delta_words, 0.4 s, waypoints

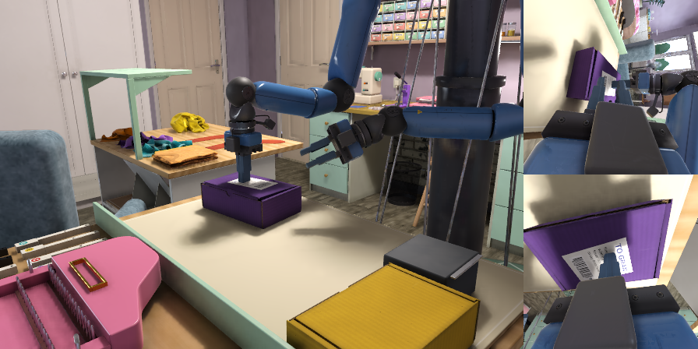R -57 327 1065, -1 100 0, -73 0 69, 0. L 104 259 987, -93 35 -13, -37 -84 39, 23. Base. Camera 423, -1 29 96, 100 3 0

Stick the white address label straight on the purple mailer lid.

R right 13 up 4 near 13 tipaway 0 open 1 L right 20 up 9 near 18 tipaway 0 open 69 B500500500
